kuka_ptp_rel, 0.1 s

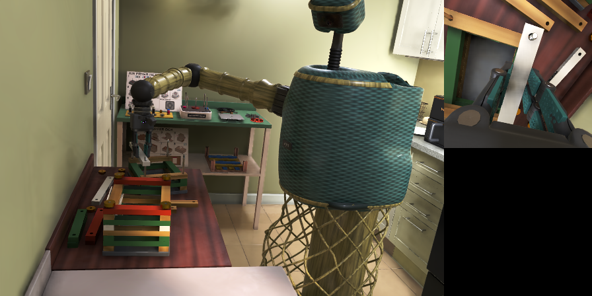R joints 100 61 80 114 98 79 -39, 677 -264 153, 2 15 -99, 100 2 3, 27. Torso joints 674. Base. Camera 990 1165 626, -40 -87 -29, -92 39 9

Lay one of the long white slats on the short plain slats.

PTP_REL {A1 -0.70, A2 -0.06, A3 -0.44, A4 -0.36, A5 -0.02, A6 -0.77, A7 -0.34}
GRIP(0.4)
